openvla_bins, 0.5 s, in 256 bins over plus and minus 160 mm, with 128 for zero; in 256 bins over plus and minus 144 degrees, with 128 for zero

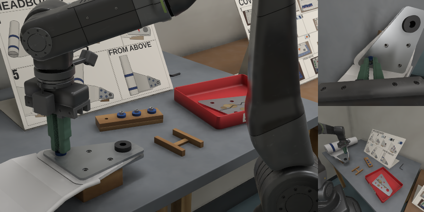R -180 70 970, 0 92 40, 87 21 -46, 9. Base. Camera 530, 1 -92 -40

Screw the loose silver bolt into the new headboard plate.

128 128 128 128 180 151 0 128 128 128
